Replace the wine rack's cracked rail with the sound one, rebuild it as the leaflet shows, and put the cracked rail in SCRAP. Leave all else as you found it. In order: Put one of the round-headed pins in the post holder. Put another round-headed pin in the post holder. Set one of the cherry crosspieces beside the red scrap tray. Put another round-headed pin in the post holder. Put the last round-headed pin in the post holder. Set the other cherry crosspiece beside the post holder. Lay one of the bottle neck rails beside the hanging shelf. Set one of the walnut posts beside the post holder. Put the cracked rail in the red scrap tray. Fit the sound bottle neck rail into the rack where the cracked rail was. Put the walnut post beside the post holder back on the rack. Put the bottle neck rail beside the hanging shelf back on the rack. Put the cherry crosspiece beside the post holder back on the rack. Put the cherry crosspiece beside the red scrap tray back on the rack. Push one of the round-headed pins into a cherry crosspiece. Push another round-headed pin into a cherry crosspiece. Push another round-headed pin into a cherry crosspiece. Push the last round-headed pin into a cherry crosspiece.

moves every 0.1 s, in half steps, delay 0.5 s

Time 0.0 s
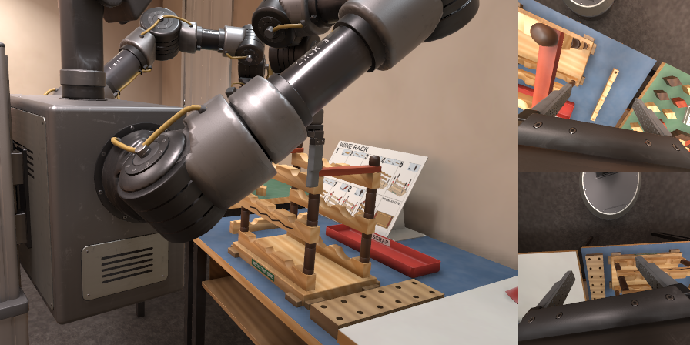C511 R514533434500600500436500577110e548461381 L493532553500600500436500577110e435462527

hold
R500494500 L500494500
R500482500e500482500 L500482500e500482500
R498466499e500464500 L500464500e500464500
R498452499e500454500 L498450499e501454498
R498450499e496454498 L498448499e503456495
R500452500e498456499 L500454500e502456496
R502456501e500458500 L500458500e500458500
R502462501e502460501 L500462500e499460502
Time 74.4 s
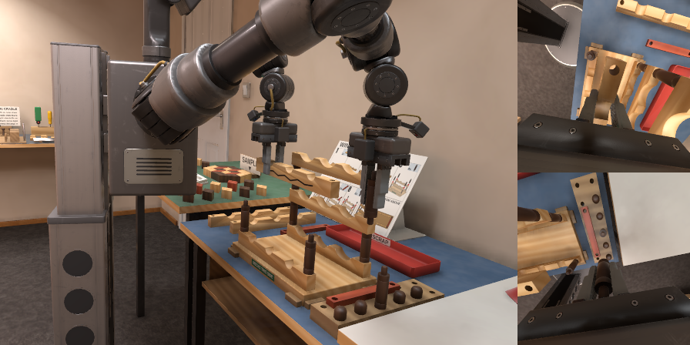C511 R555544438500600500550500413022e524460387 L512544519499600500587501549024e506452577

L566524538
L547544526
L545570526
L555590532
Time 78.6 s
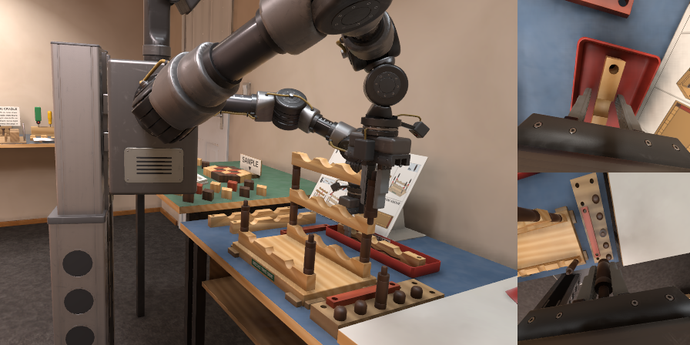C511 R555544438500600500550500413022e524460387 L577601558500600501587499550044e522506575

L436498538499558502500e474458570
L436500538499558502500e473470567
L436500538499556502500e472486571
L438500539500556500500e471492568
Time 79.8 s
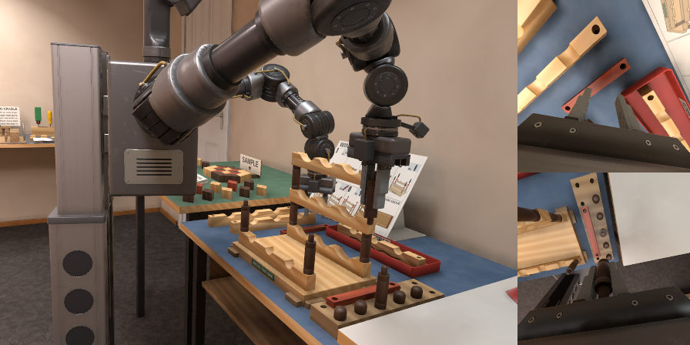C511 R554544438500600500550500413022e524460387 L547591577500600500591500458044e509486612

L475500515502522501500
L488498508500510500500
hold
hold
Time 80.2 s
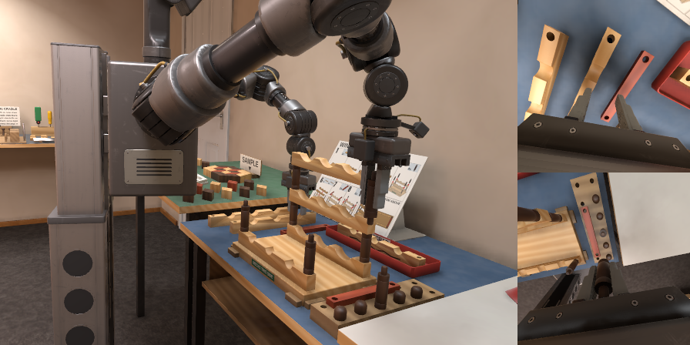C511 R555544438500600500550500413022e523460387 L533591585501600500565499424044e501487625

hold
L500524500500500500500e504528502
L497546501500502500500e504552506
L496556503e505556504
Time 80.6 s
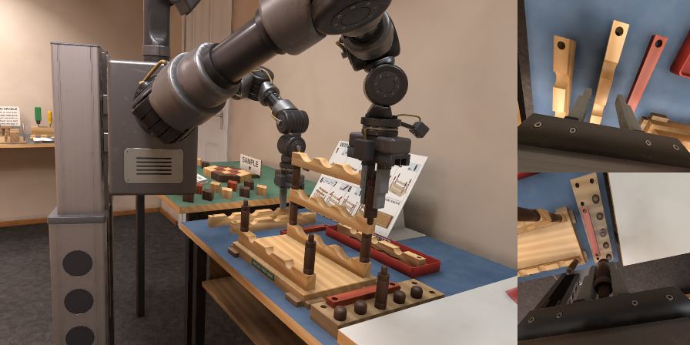C511 R555544438500600500550500413022e524460387 L527591589500600500550500413044e497487629

L499554502500502500500
L498534499
L500512500
L500500500
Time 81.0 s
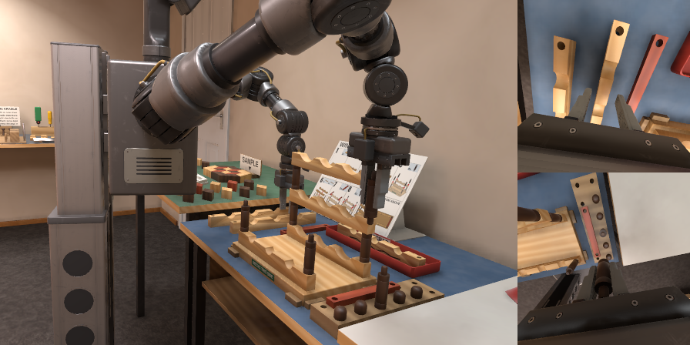C511 R554544438500600500550500413022e524460387 L527593589500600500549500413044e497489630

L500500500500500500460
L500500500500500500460
L500500500500500500461
hold
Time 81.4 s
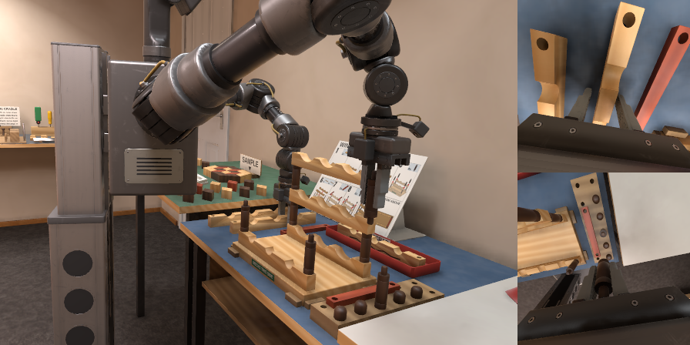C511 R555544438500600500550500413022e524460387 L527603589500600500548500412044e498499630

hold
hold
L498488499
L498476499
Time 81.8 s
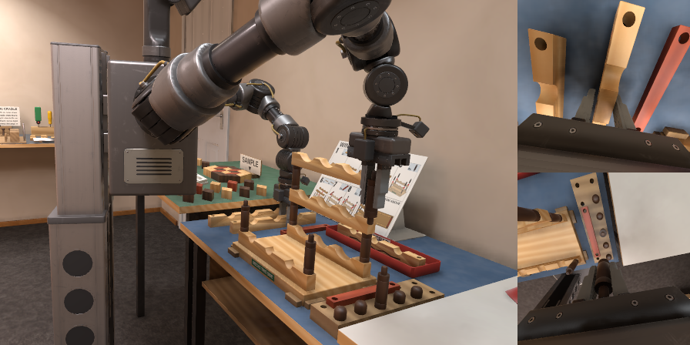C511 R554544438500600500550500413022e524460387 L527604589500600500548500412025e498499630

L500464500
L499452497
L498426486500492500500
L494402471500484500500e493428490
L490390456500478500500
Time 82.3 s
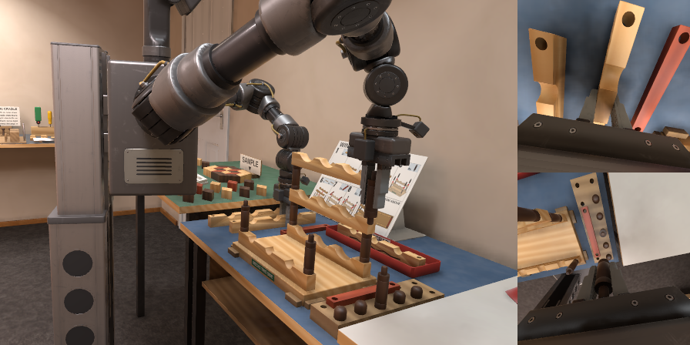C511 R555544438500600500550500413022e524460387 L527603589500600500548500412024e498498630

L488386446501474503500
L486384440501470503500
L486386440499470502500
L486390436499468502500e493418457
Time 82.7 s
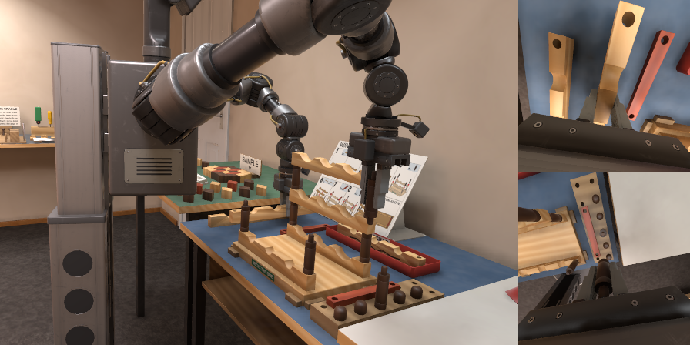C511 R555544438500600500550500413022e524460387 L526592588500600500550500413024e496491631

L484392431499464502500e495418449
L482398421499460502500e495424445
L482404416499458502500
L483422419499460502500
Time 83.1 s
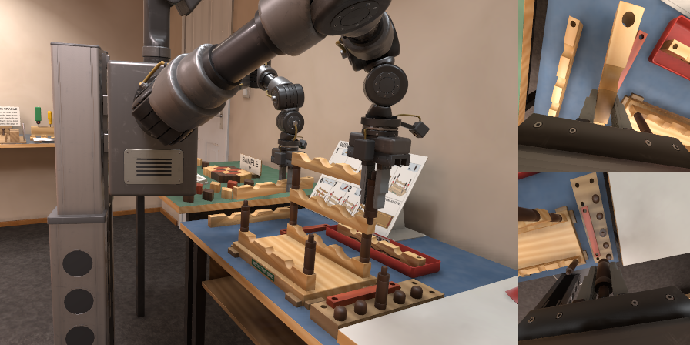C511 R555544438500600500550500413022e523460387 L524568577500600500565500424024e496475626

L483440424500460500500
L485470429500462500500
L484498431497464501500
L482526421497460501500
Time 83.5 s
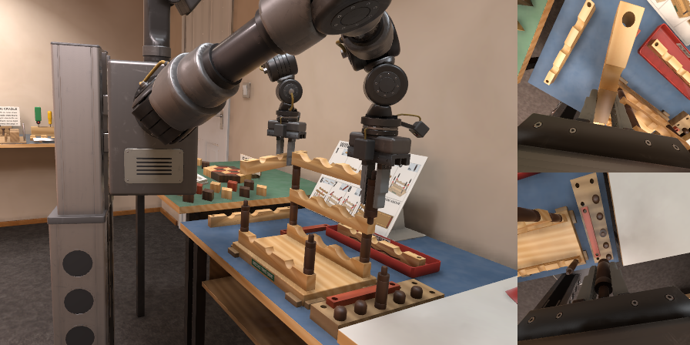C511 R555544438500600500550500413022e524460387 L521546563500600500583500444024e494458616

L479548407499454502500e549520419
L477560397500448500500
L477564392498446499500
L475564392498446499500
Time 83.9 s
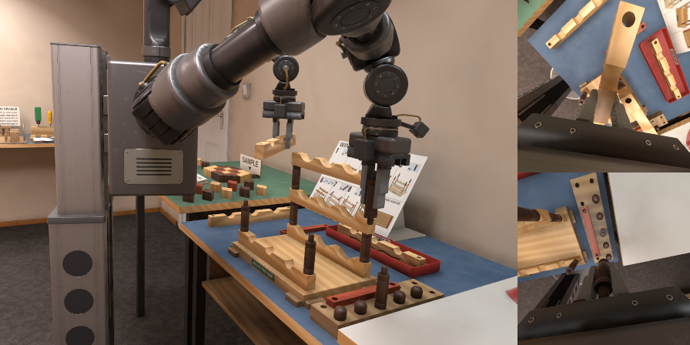C511 R554544438500600500550500413022e524460387 L517533547500600501596500471024e495449603

L476566396498446499500
L479570413498454499500
L485570433498466499500
L492550461498480499500
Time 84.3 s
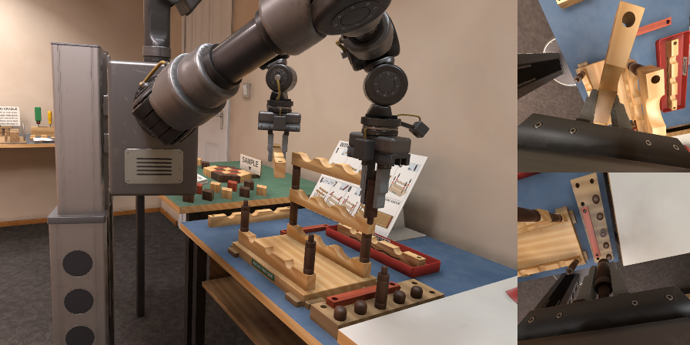C511 R555544438500600500550500413022e524460387 L513542528500600501600500505024e505453586

L499526488
L502510501
L499504502e501500503
Le499494502
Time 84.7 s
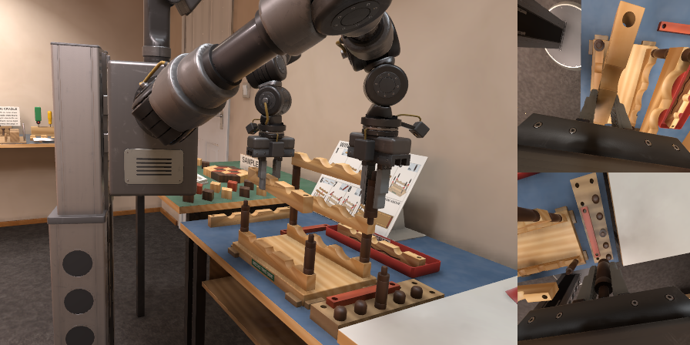C511 R555544438500600500550500413022e524460387 L508557506500600501591500542024e514464563

L500500500
hold
L499498502498500499500
L499498502
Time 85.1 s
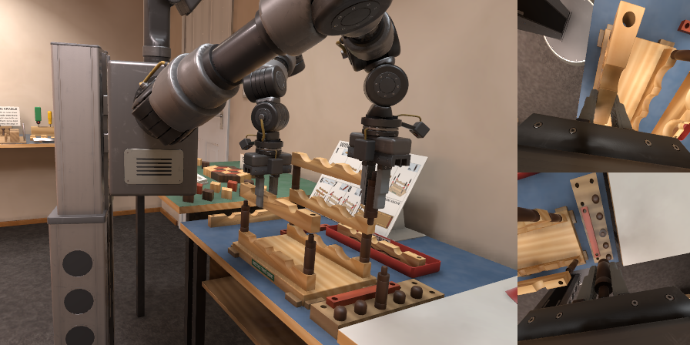C511 R555544438500600500550500413022e524460387 L507564501500600500587500550024e516470557

hold
L500500500
L501508498
L501516498
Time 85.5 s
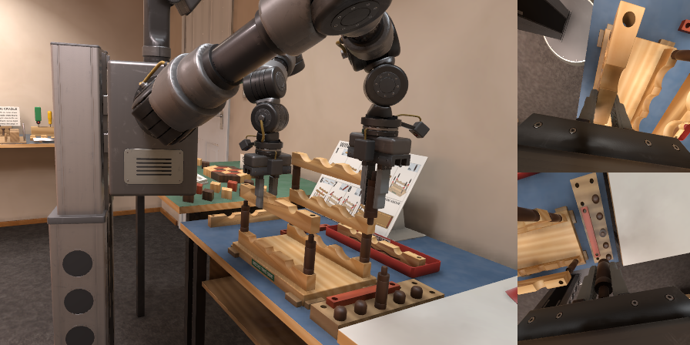C511 R555544438500600500550500413022e524460387 L507564501500600500587500550024e516470556

L501518498
L501516498
L500510500
hold
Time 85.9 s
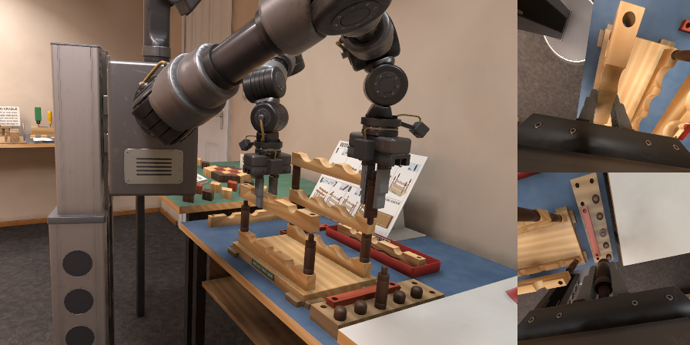C511 R555544438500600500550500413022e524460387 L506564502500600500587500550024e516470557

hold
L500504500
L500508500
L498508499
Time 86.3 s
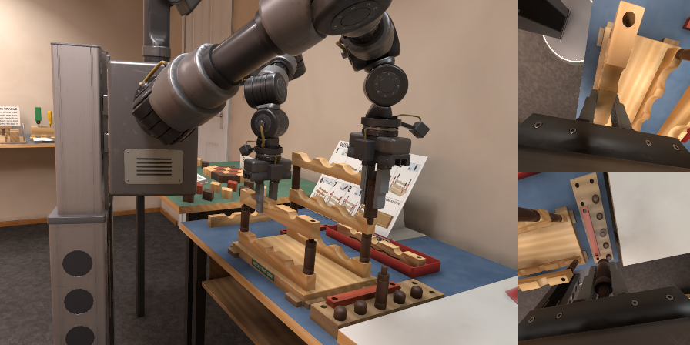C511 R555544438500600500550500413022e524460387 L507568501500600500587500550024e517473556

L498504499500500500520
hold
hold
hold
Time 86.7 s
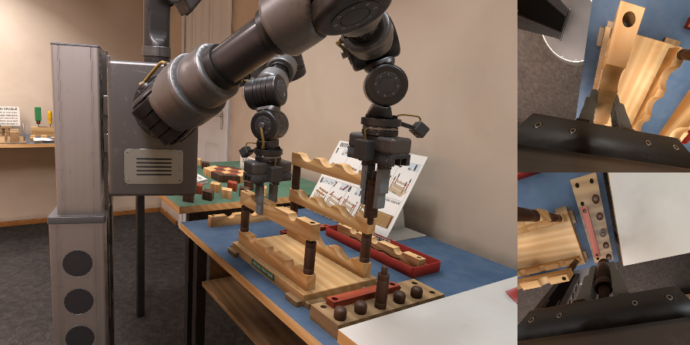C511 R555544438500600500550500413022e524460387 L507569501500600500587500550024e517473556

L499498502
L499490502
R496498503 L500480500
R486500511 L500468500
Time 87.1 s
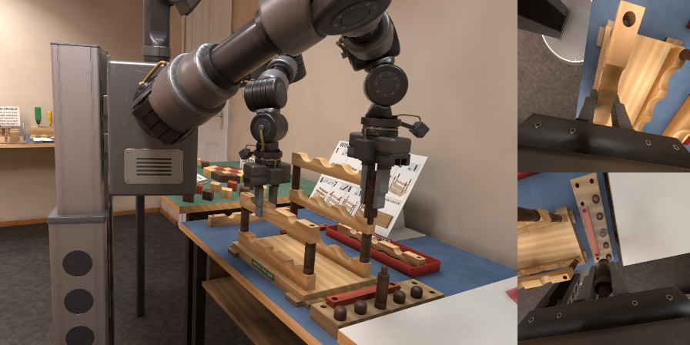C511 R554544438500600500550500413022e524460387 L507570501500600500587500550032e517474555

R471500524 L500456504500502500500
R450500545 L501432527500512500500
R434502562 L501414555500524500500e471430566
R423504570 L500412586500538500500e464428596
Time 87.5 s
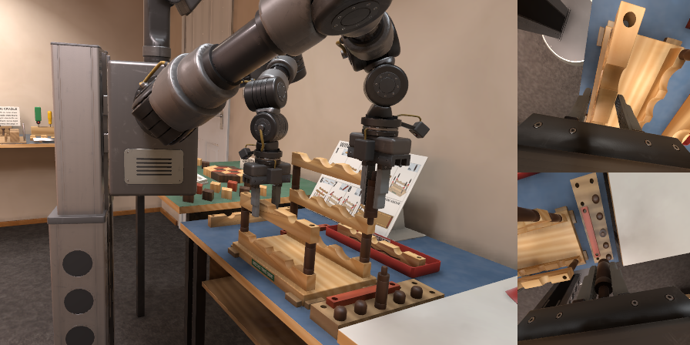C511 R555544438500600500550500413022e524460387 L507569501500600500587500550044e517474556

R421506571 L499420606500546500500e458438615
R435516558 L499428616499550502500e449448624
R455528541 L501436617502552501500
R477528520 L503450623502556501500
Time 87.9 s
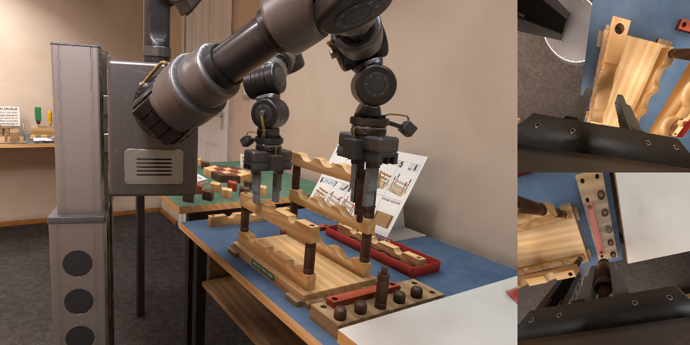C511 R549544443500600500550500413022e524459389 L507560503500600500589500547044e515467560

R493520506 L501470626502558501500
R500510500 L502512624502556501500
R500504500 L501554615502550501500e463528589
L501582606502546501500e475542577
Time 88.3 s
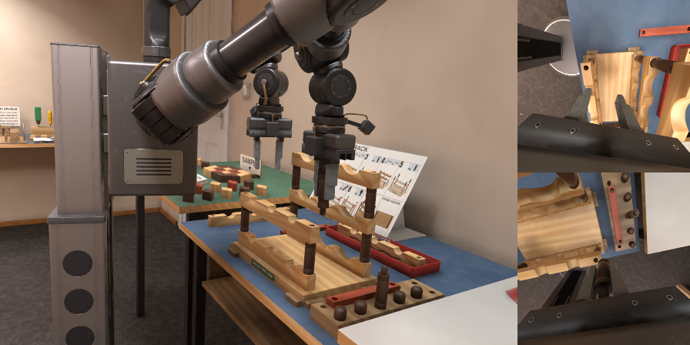C511 R534546457501600499550499413022e528454400 L507542524500600499599500517044e506453583

L500592595502542501500e487562571
R500500500 L500598590502542501500e493582572
L501600593501542498500e484586572
L502598591501540498500
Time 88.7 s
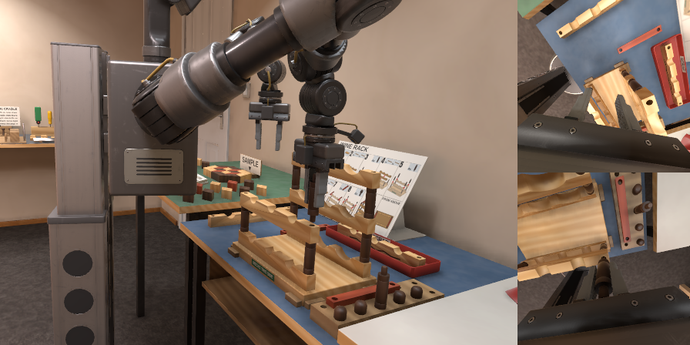C511 R530551460500600500550500413022e532456403 L507536550500600499597499476044e494452609

L501602593501540498500
L500600590501540498500
L501596584501538498500
L501580569501530498500
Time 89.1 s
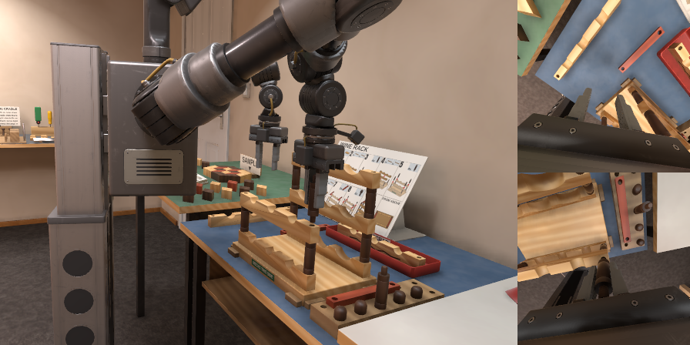C511 R531551459500600500550500413022e532457403 L508555571499600500584501445044e490465626

L501562549501520498500
L501538527501512498500
L500518509
hold
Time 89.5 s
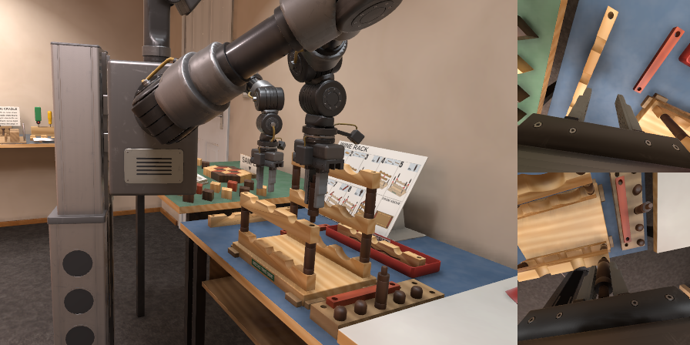C511 R531551460500600500550500413022e532456403 L508577591499600499564500423044e483484641

hold
hold
hold
hold
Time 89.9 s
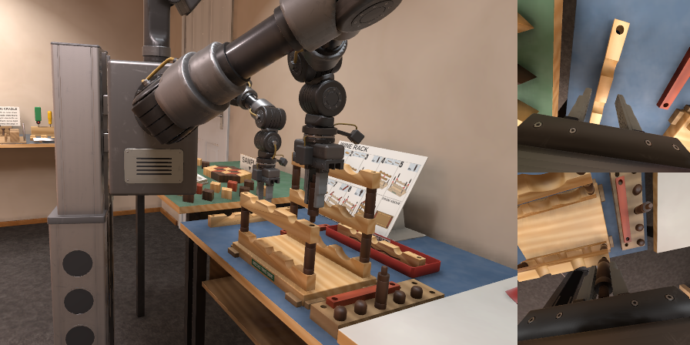C511 R531551460500600500550500413022e532456403 L508591602500600499550500413044e478494647

hold
L501500498
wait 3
R500508500 L500522500
R500516500 L500544500
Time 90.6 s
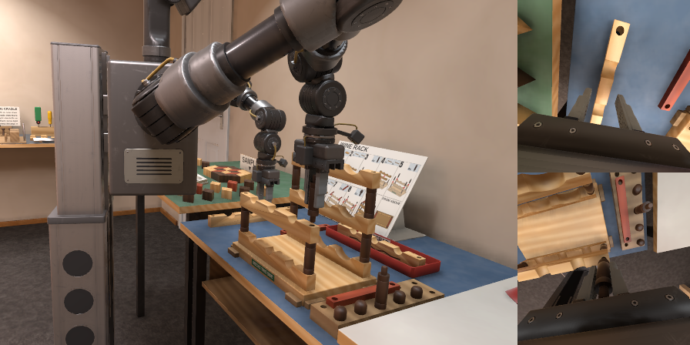C511 R531551460500600500550500413022e532456403 L508591602500600500550500413044e478495647

R500520500 L503556499
R500518500 L503554499
R500512500 L500534500
L500512500
R498500499
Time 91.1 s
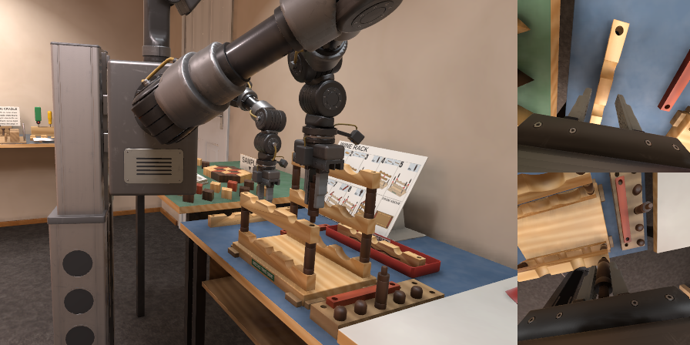C511 R531552460500600500550500413022e532457403 L508593601500600500550500413044e478496647

L498500499500500500460
L498498499500500500460
L500498500500500500460
L500500500500500500472
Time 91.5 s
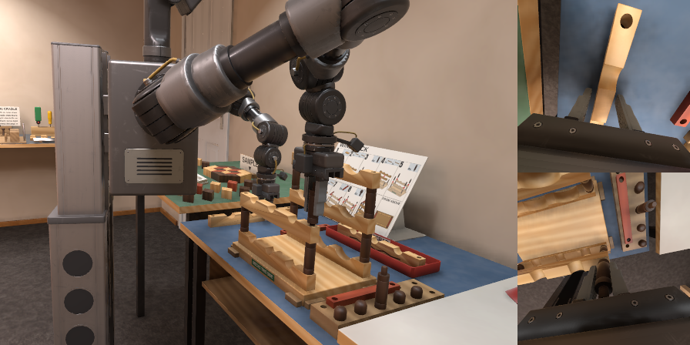C511 R531555460500600500550500413022e534459404 L509603601500600500550500413044e480503646

L500500500
hold
hold
hold
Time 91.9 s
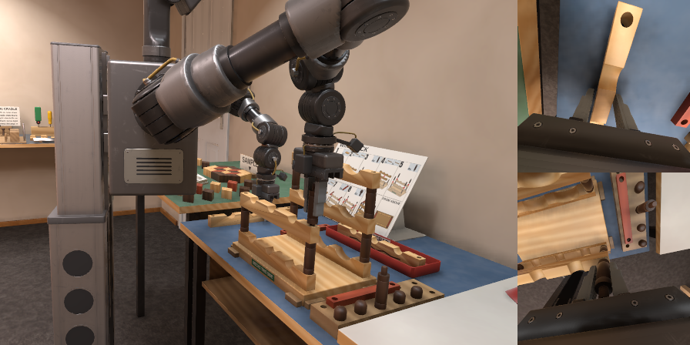C511 R531555460500600500550500413022e534459404 L508603601500600500550500413028e480503646

R500504500
R500510500e502500505
hold
R500504500500500500510
R500502500500500500504
R500502500500500500522
hold
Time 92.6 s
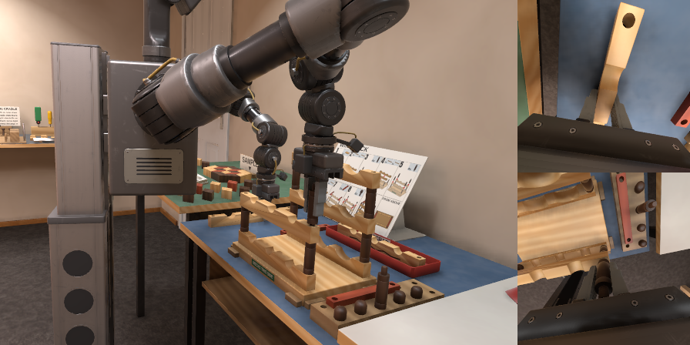C511 R531556460500600500550500413022e534460404 L509603601500600500550500413024e480503646

hold
hold
hold
hold
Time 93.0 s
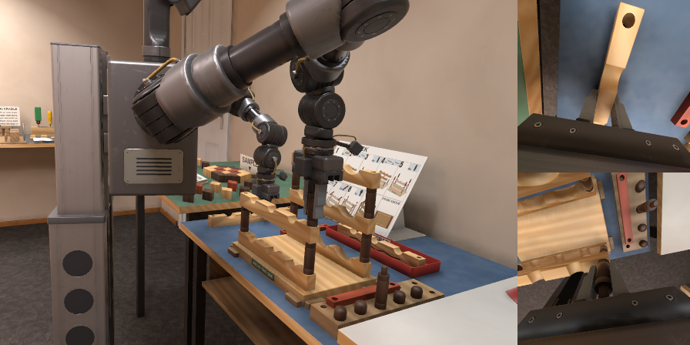C511 R531557460500600500550500413026e535459405 L509603601500600500550500413024e480503646

R501496498 L500498500
R500486500 L500490500
R500474500 L500478500
R498458499 L498464499
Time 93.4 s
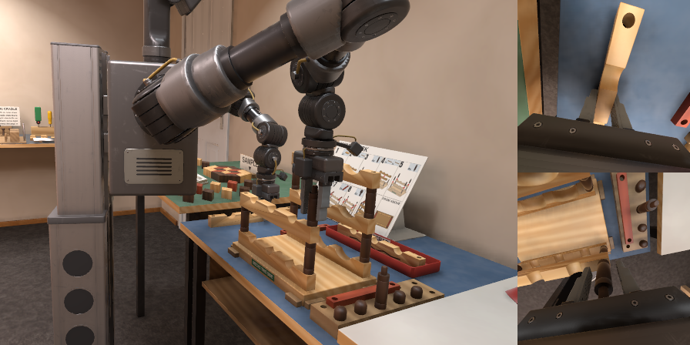C511 R531557460500600500550500413044e535460405 L509603601500600500550500413024e480503646

R498448499 L498450499500498500500
R498444499 L490432502500484500500
R504444497 L482418505502466501500e476444509
R521444488 L476416509501454503500e469442510
R544452476 L472418509499446502500e463446509
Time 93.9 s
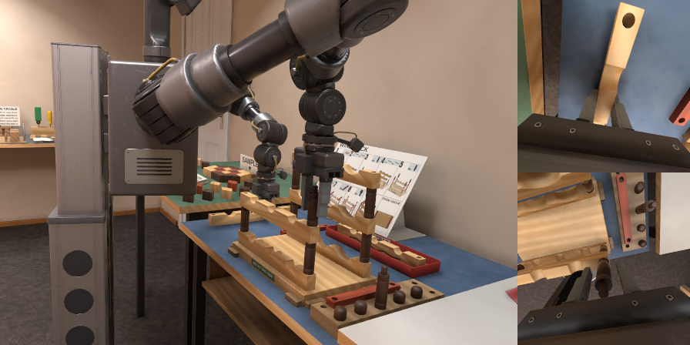C511 R531554460500600500550500413044e533458404 L509601602500600500550500413024e480502646

R570488464 L470420508499442502500e456434510
R587530455e514532480 L471422511499444502500e456434504
R588568453e526550486 L472424509499444502500e453446507
R579592457e536560490 L472422509499442502500e449444501
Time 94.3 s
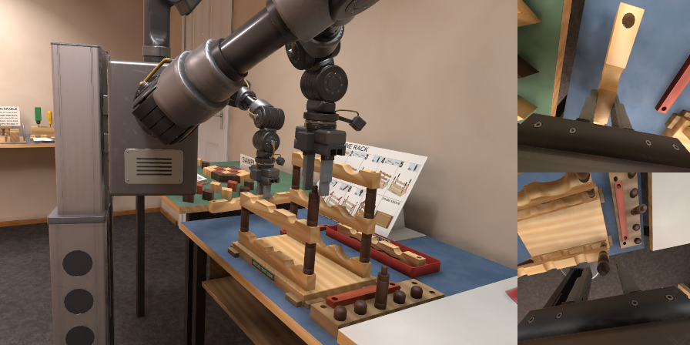C511 R531543459500600500550500413044e527452401 L507588602501600500560500420024e476493648

R567604465e537566495 L469422510499442502500e448440498
R561608469e537572497 L469422510501442503500e448444498
R550610473e536586493 L469422510502442501500e443444494
R536606479 L469422510500444500500e437450493
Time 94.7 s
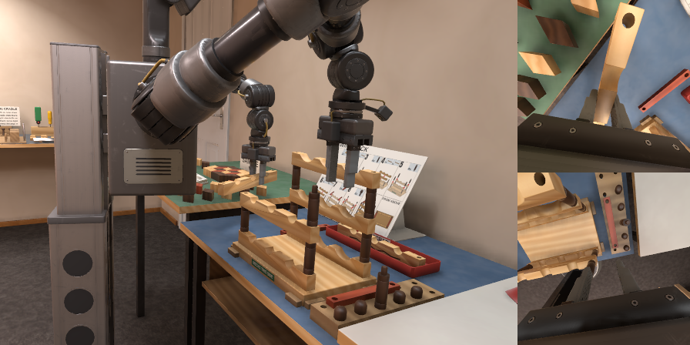C511 R544539453499600500550501413044e525454395 L500571604501600500587499451024e466480650

R518592489e523568498 L470420508499442502500e440460496
R506574496e518564495 L469424510499444502500e447470495
R500562500e513558495 L476436509499454502500
R499560502e511544501 L482452505499466502500
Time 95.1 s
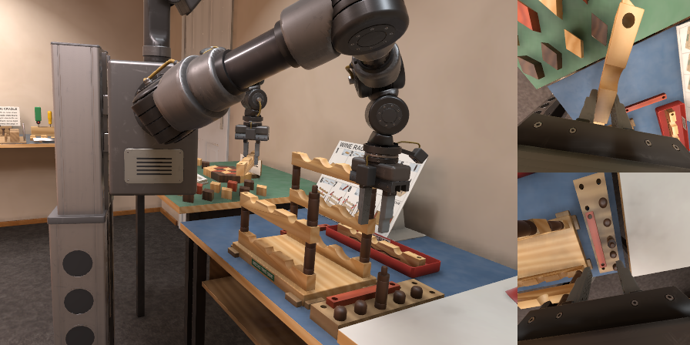C511 R560560444499600500550501413044e533467394 L494554606500600500600500492024e455469650

R499554502e509532504 L490472502499478502500
R500544500501500498460e506524505 L496486503500488500500
R500524500501500498460e504516502 L499494502
R500508500500500500460e502506501
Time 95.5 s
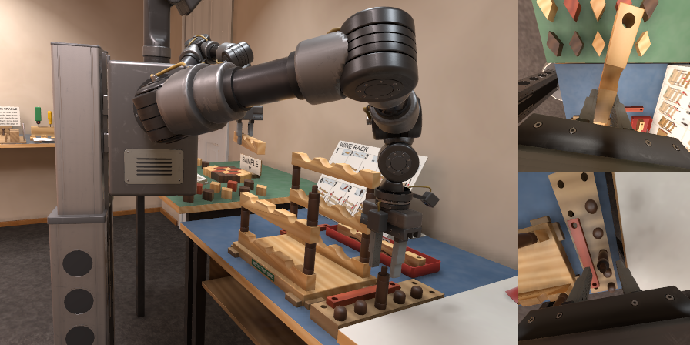C511 R565579441499600500550500413044e539483394 L488537608500600500594500533024e442460649

hold
hold
hold
R498500499500500500467
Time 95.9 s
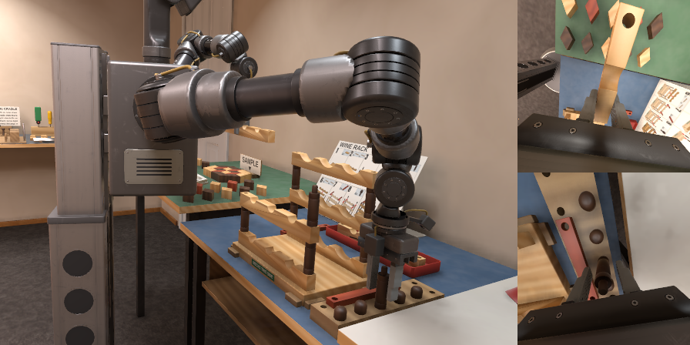C511 R565591442500600500550500413044e541490395 L485531609500600500587500550024e438458648

hold
hold
R500500500
hold
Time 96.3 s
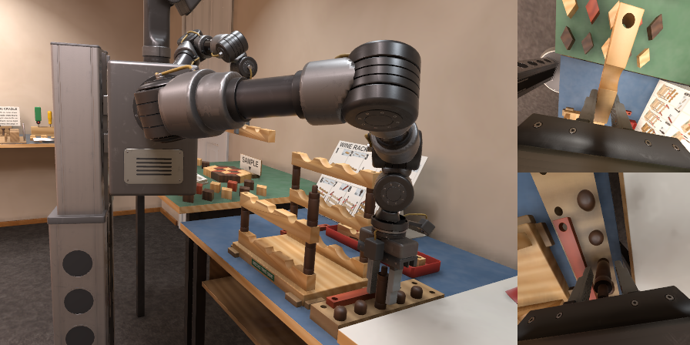C511 R565592442500600500550500413033e541491395 L485531609500600500587500550024e438457648

hold
R500486500
R500470500
R500456500 L498498499498500499500
R500446500
R499442502
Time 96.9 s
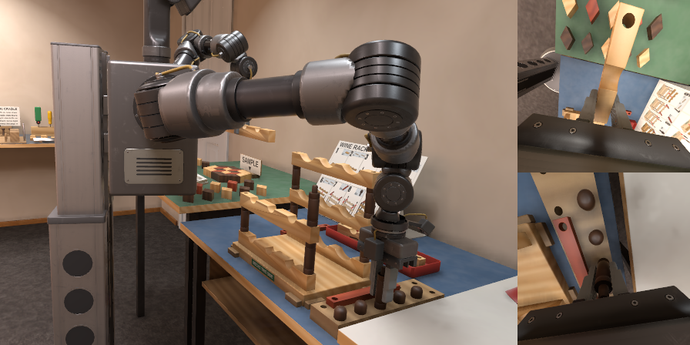C511 R565592442500600500550500413022e541491395 L485531609500600500587500550024e438457648

R496440503
R482430520
R463418542e492444516
R444420562e497438534
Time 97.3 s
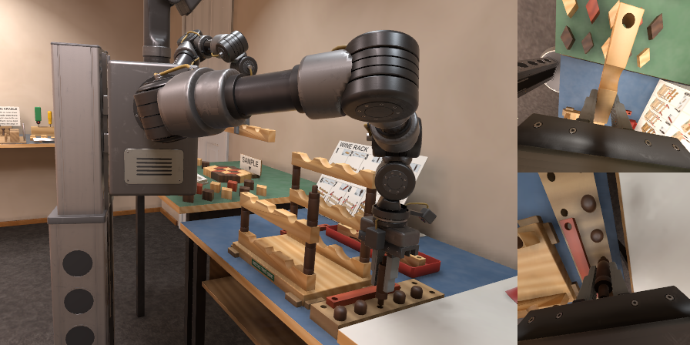C511 R565585442500600500550500413022e540488394 L485530609500600500587500550024e438458649

R431430578 L499500502
R423450590
R419466593
R416476595e518462590
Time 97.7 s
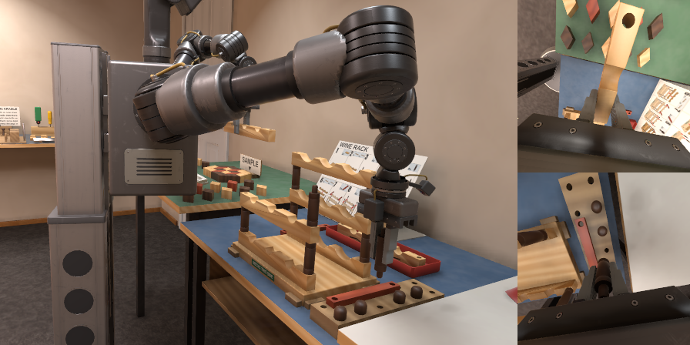C511 R562571445500600500550500413022e537481393 L485530609500600500587500550024e437458649

R412480598e514460602 L501498498
R412482598e510464611
R414482599e503468616
R414482599e494468621
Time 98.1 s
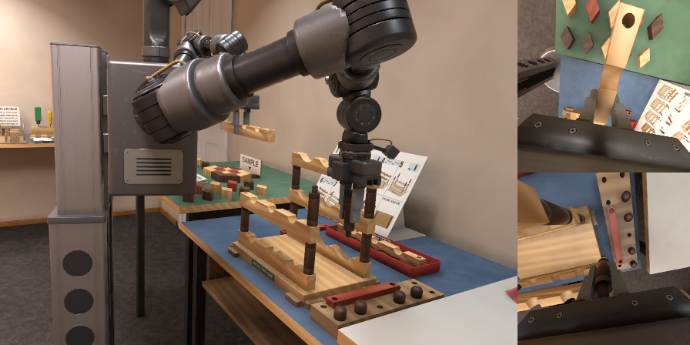C511 R548557461501600500550499413022e538469402 L485531609500600500587500550024e437458649

R414482599
R412482598
R412482598
R414482599
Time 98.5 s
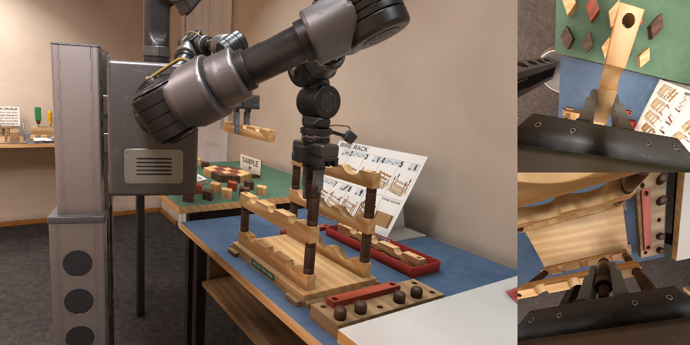C511 R530553482501600500550499413022e541461424 L485531609500600500587500550024e438458649

R419486594e450480611
R431502576
R450516556 L498498499
R473520529
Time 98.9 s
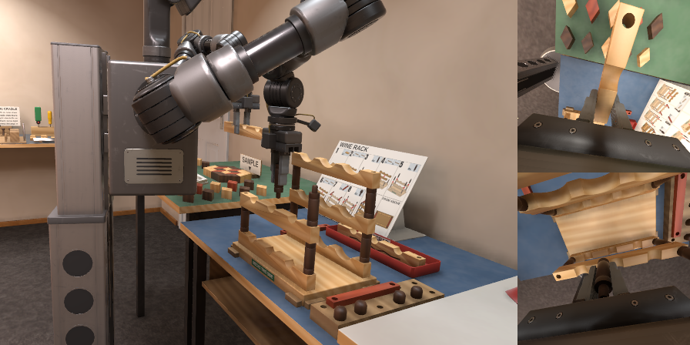C511 R512549503500600500550499413022e539454450 L485531609500600500587500550024e438458649

R491516509
R500510500
R501506498
hold
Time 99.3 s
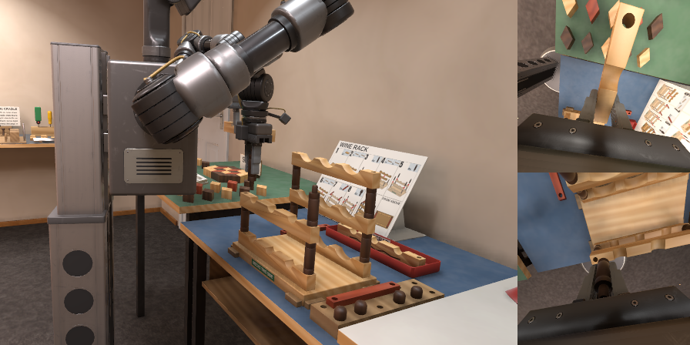C511 R496548521500600499550499413022e529451474 L485531610500600500587500550024e438458649

hold
hold
R501500498
hold
